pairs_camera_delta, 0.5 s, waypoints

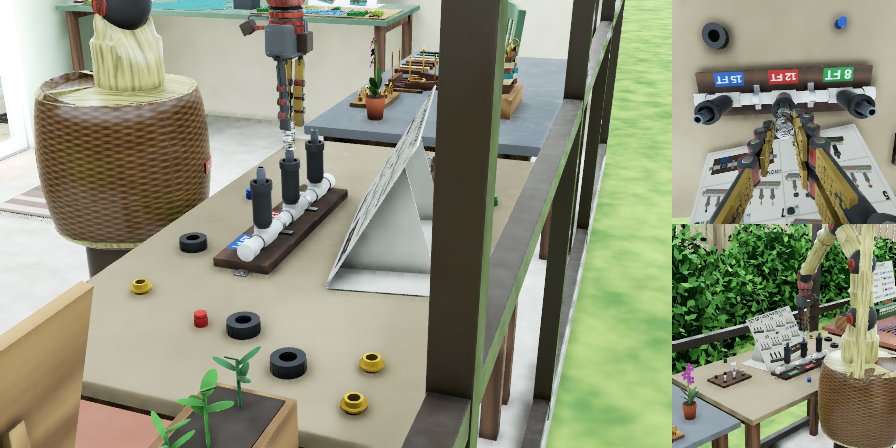R -90 -204 1540, 0 92 38, 35 -36 86, 22. Base. Camera 633, -1 -92 -38

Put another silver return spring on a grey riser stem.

position x=-1 y=+24 z=+10 rotation rx=-0.1 ry=+0.1 rz=-0.1 grip=-6 | base forward=+0 left=+0 turn_left=+0.0
